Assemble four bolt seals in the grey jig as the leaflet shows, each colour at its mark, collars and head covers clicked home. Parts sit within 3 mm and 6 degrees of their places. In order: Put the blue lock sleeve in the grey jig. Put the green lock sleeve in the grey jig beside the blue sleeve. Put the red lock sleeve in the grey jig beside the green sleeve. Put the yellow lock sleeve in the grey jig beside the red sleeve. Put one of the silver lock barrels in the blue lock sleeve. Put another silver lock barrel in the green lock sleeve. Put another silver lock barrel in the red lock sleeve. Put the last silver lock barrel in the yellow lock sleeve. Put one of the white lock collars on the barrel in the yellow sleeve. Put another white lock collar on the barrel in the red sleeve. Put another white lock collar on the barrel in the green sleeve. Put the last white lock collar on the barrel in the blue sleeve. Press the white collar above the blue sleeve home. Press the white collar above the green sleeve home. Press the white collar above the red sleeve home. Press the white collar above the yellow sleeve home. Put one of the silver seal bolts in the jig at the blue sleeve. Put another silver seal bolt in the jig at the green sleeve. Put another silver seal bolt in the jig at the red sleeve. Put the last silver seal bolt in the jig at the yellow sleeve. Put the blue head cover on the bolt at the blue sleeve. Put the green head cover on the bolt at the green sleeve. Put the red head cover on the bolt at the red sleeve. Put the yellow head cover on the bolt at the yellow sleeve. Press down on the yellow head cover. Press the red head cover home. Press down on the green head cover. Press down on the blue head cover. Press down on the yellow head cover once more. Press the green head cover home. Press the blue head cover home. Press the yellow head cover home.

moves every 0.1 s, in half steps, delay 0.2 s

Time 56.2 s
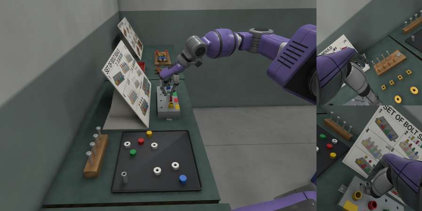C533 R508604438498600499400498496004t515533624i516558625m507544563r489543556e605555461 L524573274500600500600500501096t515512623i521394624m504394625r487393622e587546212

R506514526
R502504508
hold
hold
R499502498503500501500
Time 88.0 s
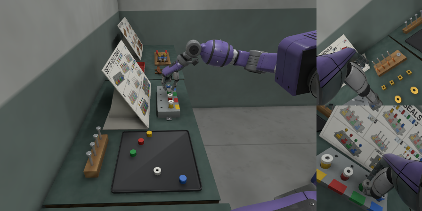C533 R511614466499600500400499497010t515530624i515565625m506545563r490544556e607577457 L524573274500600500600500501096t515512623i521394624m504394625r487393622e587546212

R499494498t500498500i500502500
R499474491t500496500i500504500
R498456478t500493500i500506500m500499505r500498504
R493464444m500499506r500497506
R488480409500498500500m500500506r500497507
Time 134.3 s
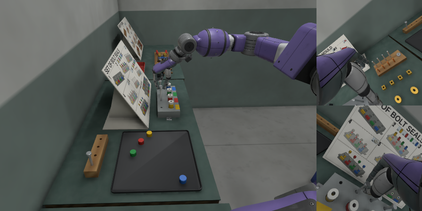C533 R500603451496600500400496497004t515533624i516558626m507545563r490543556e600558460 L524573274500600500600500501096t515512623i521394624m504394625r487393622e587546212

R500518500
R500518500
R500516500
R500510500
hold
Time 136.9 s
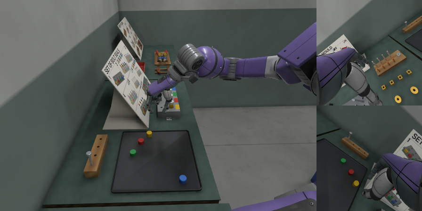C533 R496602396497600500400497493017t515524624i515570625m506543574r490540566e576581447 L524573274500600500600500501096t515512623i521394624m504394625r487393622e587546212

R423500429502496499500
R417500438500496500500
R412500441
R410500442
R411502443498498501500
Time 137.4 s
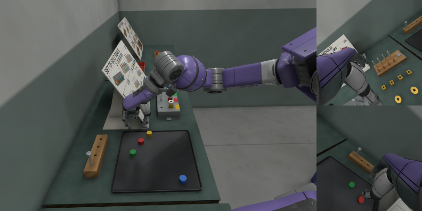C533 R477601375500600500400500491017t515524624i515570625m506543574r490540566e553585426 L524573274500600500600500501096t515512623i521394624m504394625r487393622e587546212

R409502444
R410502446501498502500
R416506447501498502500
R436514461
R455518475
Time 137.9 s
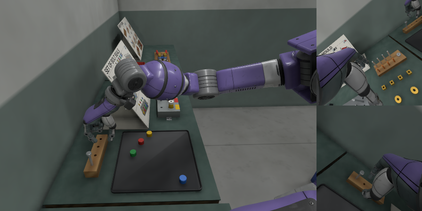C533 R453602359501600500401501489017t515524624i515570625m506543574r490540566e538577402 L524573274500600500600500501096t515512623i521394624m504394625r487393622e587546212

R477514488499500503500
hold
R498504504
hold
hold
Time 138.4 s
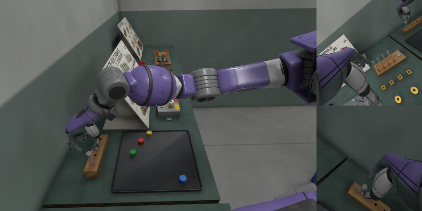C533 R445604354500600500401500489017t515524624i515570625m506543574r490540566e534572390 L524573274500600500600500501096t515512623i521394624m504394625r487393622e587546212

hold
hold
R501500502
hold
R499500503
hold
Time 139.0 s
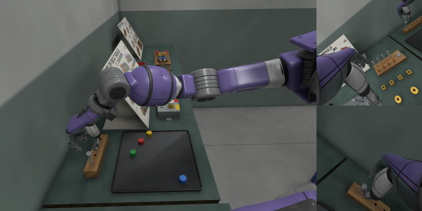C533 R445604354500600500401500489017t515524624i515570625m506543574r490540566e534572390 L524573274500600500600500501096t515512623i521394624m504394625r487393622e587546212

hold
hold
R502512499t500505500i500496500
R502524499
R500524500t500505500i500496500
R500518500t500504500i500496500
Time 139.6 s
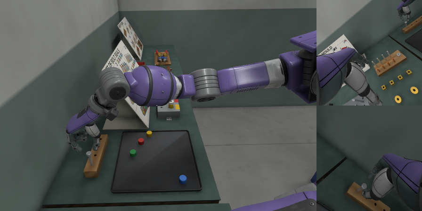C533 R445605354500600500401500489016t515526624i515569625m506543574r490540566e535573390 L524573274500600500600500501096t515512623i521394624m504394625r487393622e587546212

Rt500504500i500496500
R500502500t500504500i500496500
Rt500504500i500496500
Rt500504500i500495500
R500490500t500502499i500498499
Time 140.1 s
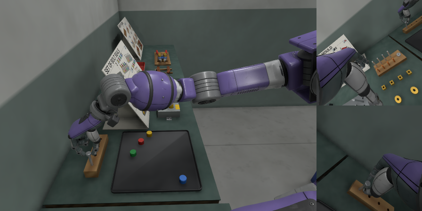C533 R445609354500600500401500489005t515533624i515563625m506543574r490540566e535574390 L524573274500600500600500501096t515512623i521394624m504394625r487393622e587546212

R500480500t501506498i501494498m500500499r500500499
R500464500t501511496i502490496m500500497r500500497
R503454501
R511452507t501511497i502490497m500500497r500500497e498480520
R526462517i501490497m500500497r500500497
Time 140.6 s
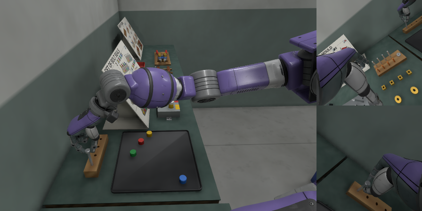C533 R445605354500600500401500489003t515535624i516561625m506543573r490540564e535573390 L524573274500600500600500501096t515512623i521394624m504394625r487393622e587546212

R551476535m500500497
R572490548499502498500m500500497r500500497
R584498555
R587500558499502498500m500500497r500501497
R586502556
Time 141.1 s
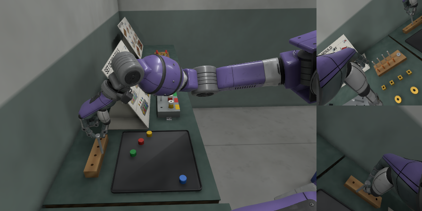C533 R455596361499600500401499489002t515535624i515561625m506544568r490540560e538575403 L524573274500600500600500501096t515512623i521394624m504394625r487393622e587546212

R586504556501502497500m500500497
R584504555501502497500m500501498r500501499
R585502557499502498500e560506574
R580502562499502498500
R574502570501502497500
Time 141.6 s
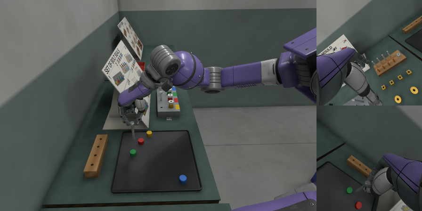C533 R479597377499600500400499491003t515535624i515561625m507544564r490542557e552584425 L524573274500600500600500501096t515512623i521394624m504394625r487393622e587546212

R558502579500502496500
R546502589499504498500
R528502595
R515500600501502497500
R507500603501502497500
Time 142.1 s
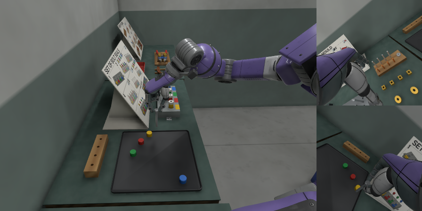C533 R497597397499600500400499494003t515535624i515561625m507545563r490542556e572581445 L524573274500600500600500501096t515512623i521394624m504394625r487393622e587546212

R504502602
R505504599500502500500
R504508593500504500500
R503514572
R502516547
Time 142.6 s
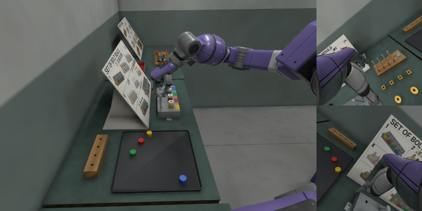C533 R500598425500600500400500496003t515535624i515561625m507545563r490542556e589571456 L524573274500600500600500501096t515512623i521394624m504394625r487393622e587546212

R500510523
R500504507e506490503
hold
hold
hold
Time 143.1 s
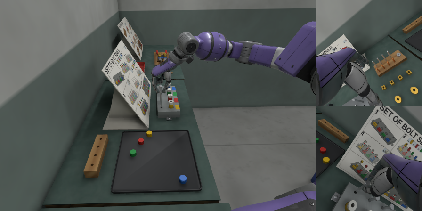C533 R500601436500600500400500497003t515535624i515561625m507545563r490542556e595566458 L524573274500600500600500501096t515512623i521394624m504394625r487393622e587546212

hold
R503504501499500503500
R505508501500500504500
R504510500
R500512500
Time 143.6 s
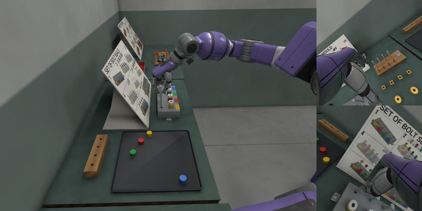C533 R501601436499600500400499497003t515535624i515561625m507545563r490542556e596565459 L524573274500600500600500501096t515512623i521394624m504394625r487393622e587546212

hold
hold
hold
R500508500
R500516500
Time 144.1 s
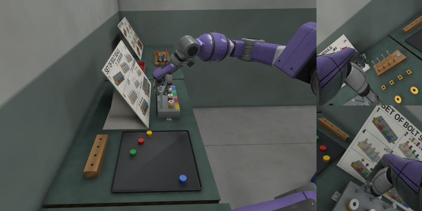C533 R501603436498600500400498497003t515535624i515561625m507545563r490542556e597564459 L524573274500600500600500501096t515512623i521394624m504394625r487393622e587546212

R500518500
R500518500
R500518500
R500518500
hold
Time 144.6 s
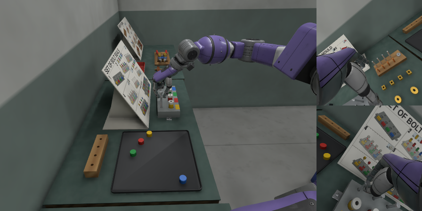C533 R501607436498600500400498497003t515535624i515561625m507545563r490542556e597565459 L524573274500600500600500501096t515512623i521394624m504394625r487393622e587546212

hold
R500500500
hold
Rt500508498i501492498r500501500
Rt500503499i500497499
R500502500t500499500i500501500r500499500
Rt500499500i500501500r500499500
Rt500498500i500502500
R500500500t500498500i500502500
R500494500t500493500i500505500m500500502r500500502
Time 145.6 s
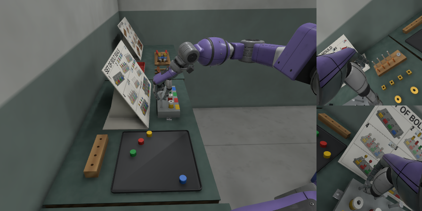C533 R501609436498600500400498497005t515534624i515563625m507545563r490542556e598565459 L524573274500600500600500501096t515512623i521394624m504394625r487393622e587546212

R501474495t500489500i500509500m500499505r500499505
R503458485i500506500m500499503r500499505
R508462454m500499507r500499506
R512478418500498500500m500500506r500499505
R516500405m500500505
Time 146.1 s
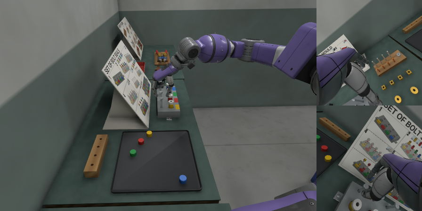C533 R501603433498600500400498497020t515523624i515571625m507543567r490541561e597565459 L524573274500600500600500501096t515512623i521394624m504394625r487393622e587546212

R517514402499496498500r500500502
R517520399m500500501
R517520399
R516518400500498500500
R516520400500496500500
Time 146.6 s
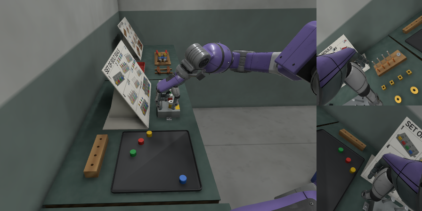C533 R506605407499600500400499495021t515522624i515571625m507543574r490540566e589575455 L524573274500600500600500501096t515512623i521394624m504394625r487393622e587546212

R515520403
R517520402499496498500
R517520399
R517520402502498499500
R516520398500496500500e447536429
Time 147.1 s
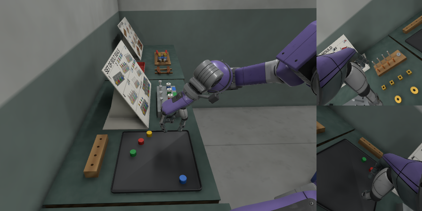C533 R510610380499600500400499492021t515522624i515571625m507543574r490540566e575590442 L524573274500600500600500501096t515512623i521394624m504394625r487393622e587546212

R517520399
R517522407499498498500
R516524412
R512526430500498500500
R507524456
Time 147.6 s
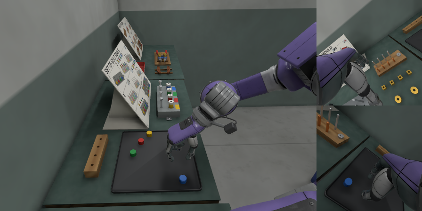C533 R515616352500600500401500490021t515522624i515571625m507543574r490540566e562601422 L524573274500600500600500501096t515512623i521394624m504394625r487393622e587546212

R504516479500498500500
R501506495
hold
hold
R498514501t500503500i500498500
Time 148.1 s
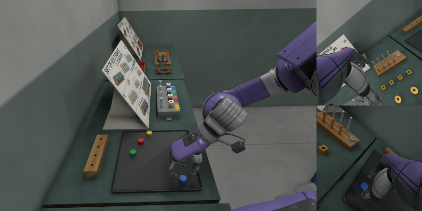C533 R516620344500600500401500489021t515522624i515571625m507543574r490540566e559605413 L524573274500600500600500501096t515512623i521394624m504394625r487393622e587546212

R498528501t500505500i500496500
R501528502t500505500i500496500
R501518502t500504500i500496500
R500510500t500504500i500496500
Rt500504500i500495500
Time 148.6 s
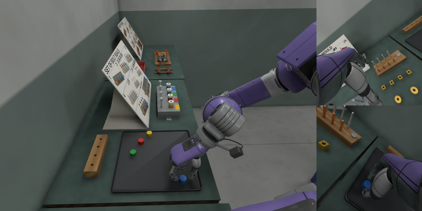C533 R516625344500600500401500488014t515526624i516568625m507543574r490540566e562606414 L524573274500600500600500501096t515512623i521394624m504394625r487393622e587546212

Rt500504500i500495500
R501496502t500502500i499500500
R499478510t500504499i500496499e492486510
R496460525t500508497i501492497m500500498r500500497
R492456558t501511496i502488496m500500497
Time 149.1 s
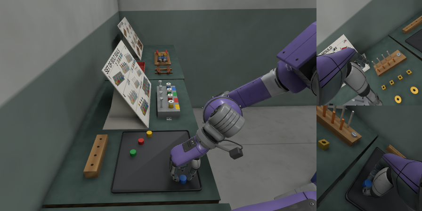C533 R516625344500600500401500488009t515530625i515565626m507543574r490540566e562606414 L524573274500600500600500501096t515512623i521394624m504394625r487393622e587546212

R489464588500502500500t501510497m500500497r500500497
R486472603t501511497m500500497r500500497
R487474608500502500500m500500497r500500497
R487476605m500500497r500500497e549450583
R486476606500502500500e555444581
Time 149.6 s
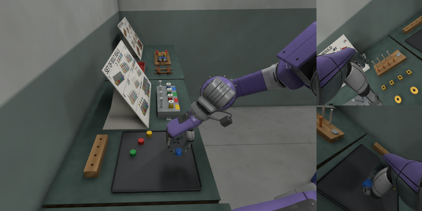C533 R513615365499600500401499490007t515531624i515562625m507543570r490540561e566599428 L524573274500600500600500501096t515512623i521394624m504394625r487393622e587546212

R486476606m500500497r500501497
R485476609500504500500
R487478605m500500497r500501498
R487476605
R487476605501502502500t502511497m500501498r500501499
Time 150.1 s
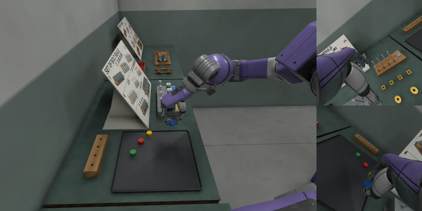C533 R510609394499600500400499492007t514531624i515562625m507544565r490541557e582584449 L524573274500600500600500501096t515512623i521394624m504394625r487393622e587546212

R487476608
R486478606500502500500
R486482606
R486490606500504500500
R486498606
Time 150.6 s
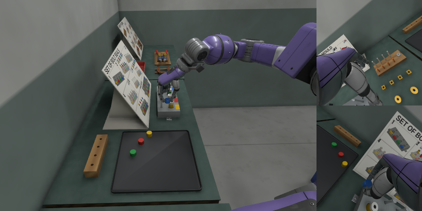C533 R506602424499600500400499493008t515531624i515562625m507544563r490542556e597565459 L524573274500600500600500501096t515512623i521394624m504394625r487393622e587546212

R487500608501502502500
R486500610501502502500
R486500610
R486502606501502502500
R487502608501504502500e471548494
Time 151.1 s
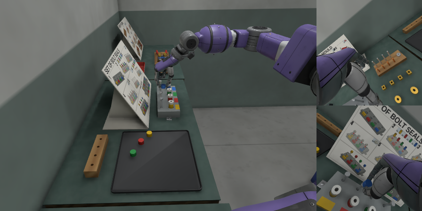C533 R502601454498600500400498495008t515531624i515562625m507545563r490542556e602553461 L524573274500600500600500501096t515512623i521394624m504394625r487393622e587546212

R489506599e463550489
R491514575e461540488
R493520551e466528490
R495514524e481512495
hold
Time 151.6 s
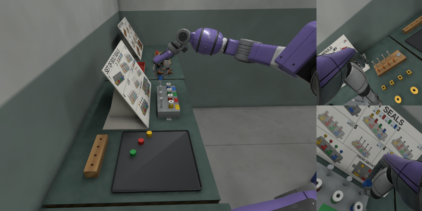C533 R499603479497600499400497497008t515531624i515562625m507545563r490542556e594565458 L524573274500600500600500501096t515512623i521394624m504394625r487393622e587546212

R500500500
hold
R500502500
R500506500
R503508501501500502500
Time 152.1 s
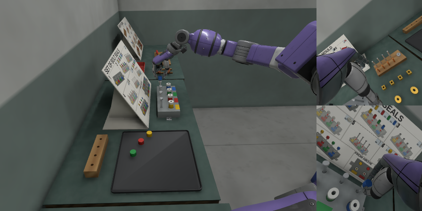C533 R499604481498600500400498497008t515531624i515562625m507545563r490542556e592567458 L524573274500600500600500501096t515512623i521394624m504394625r487393622e587546212

R503512501
R500514500
R497514499
R500514500
hold
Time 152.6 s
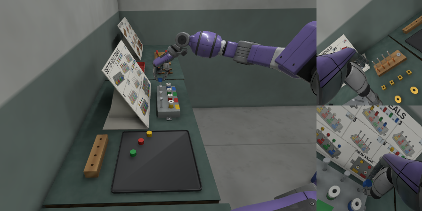C533 R499607481497600500400497497008t515531624i515562625m507545563r490542556e593567458 L524573274500600500600500501096t515512623i521394624m504394625r487393622e587546212

R500502500
hold
R500502500
Rt502508498i501493498r500501500
Rt500503499i500498499r500501500
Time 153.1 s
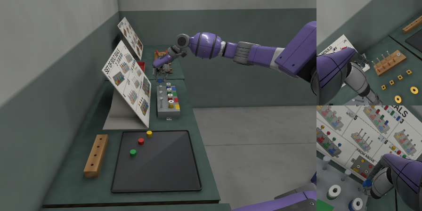C533 R499609481497600500400497497008t515531624i515562625m507545563r490542556e593568458 L524573274500600500600500501096t515512623i521394624m504394625r487393622e587546212

R500502500t500499500i500501500r500499500
Ri500501500r500499500
Rt500498500i500501500
R500500500t500497500i500502500
R500494500t500494500i500506500m500500502r500500502
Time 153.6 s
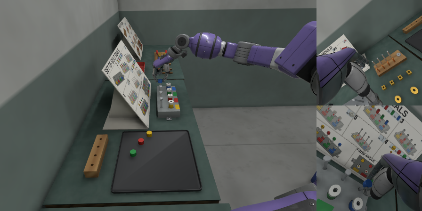C533 R499609481497600500400497497010t515529624i515565625m507545563r490542556e593568458 L524573274500600500600500501096t515512623i521394624m504394625r487393622e587546212

R499472498t500494500m500499506r500499505
R500454488i500504500m500498507r500499505
R499456454i500502500m499499507r500499506
R500474417500498500500m499500505r500499505
R500490398
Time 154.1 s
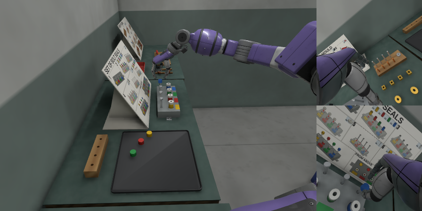C533 R499602479497600500400497497019t515523624i515571625m507543570r490541561e593566458 L524573274500600500600500501096t515512623i521394624m504394625r487393622e587546212

R499500392499498498500r500500502
R497504393m500501501
R497504393497496499500
R499504392
R498504394499498498500
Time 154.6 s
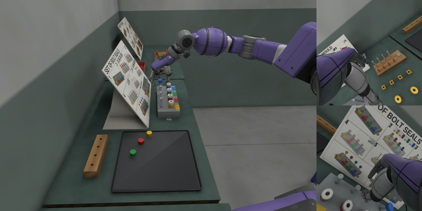C533 R499601451498600501400498495021t515522624i515572625m506543574r490540566e598562460 L524573274500600500600500501096t515512623i521394624m504394625r487393622e587546212

R499506396499498498500
R499508396
R498516399499496498500
R498522394
R496526395e449546465
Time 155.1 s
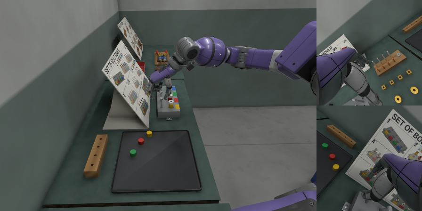C533 R498603422498600500400498493021t515522624i515572625m506544574r490540566e590572456 L524573274500600500600500501096t515512623i521394624m504394625r487393622e587546212

R494526399500498500500
R483526401
R471526403499498498500
R453526412499496498500
R439526420
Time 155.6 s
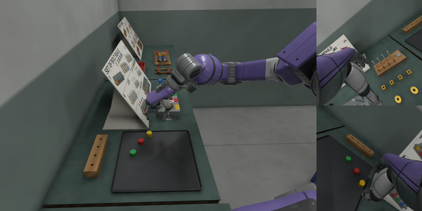C533 R496610393499600500400499491021t515522624i515572625m506544574r490540566e575585445 L524573274500600500600500501096t515512623i521394624m504394625r487393622e587546212

R432528431500498500500
R430530439500498500500
R443532455
R463528473
R482518490
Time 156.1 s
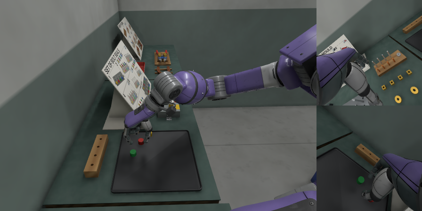C533 R478617373501600500401501489021t515522624i515572625m506544574r490540566e557593425 L524573274500600500600500501096t515512623i521394624m504394625r487393622e587546212

R495506499
hold
hold
R501516502t501504500i500497500
R501528502500498500500
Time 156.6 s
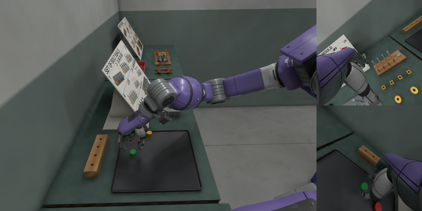C533 R475620371500600500401500489021t515522624i515572625m506544574r490540566e555594420 L524573274500600500600500501096t515512623i521394624m504394625r487393622e587546212

R498526501i499497500
R500518500t500503500i500497500
R500510500i500496500
hold
R500500500t500503500i500496500
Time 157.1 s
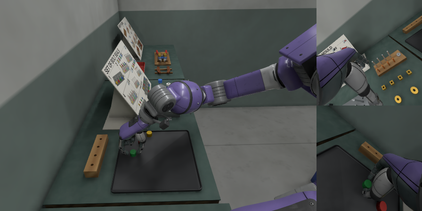C533 R475626371500600500401500488014t515527624i515568625m506544574r490540566e556596420 L524573274500600500600500501096t515512623i521394624m504394625r487393622e587546212

R501496502i500496500
R505478504i500496500
R513458511t500498500i499500500e498480520
R538450529500502500500t500503499i500497499r500500499
R561456548t500508498i501493498m500500497r500500497
